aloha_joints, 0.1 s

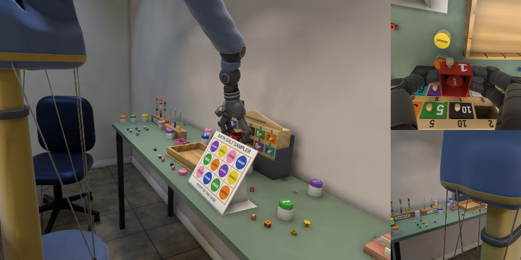R joints 80 93 -112 107 -44 -13 23, 517 -724 133, 26 -2 -97, 24 97 4, 48, tips 0 -37 162, 15 34 161, -15 34 161. Torso joints 917. Base. Camera -338 -1343 442, 68 68 -26, 72 -70 4
[1.392, 1.629, -1.957, 1.873, -0.766, -0.226, 0.393, 0.32, 0.000, -0.037, 0.162, 0.015, 0.034, 0.161, -0.015, 0.034, 0.161, 0.917, 0.000, 0.000, 0.000]

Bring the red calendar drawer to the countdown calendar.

[1.370, 1.565, -1.967, 1.848, -0.749, -0.252, 0.454, 0.22, 0.000, -0.027, 0.159, 0.015, 0.027, 0.159, -0.015, 0.027, 0.159, 0.917, 0.000, 0.000, 0.001]
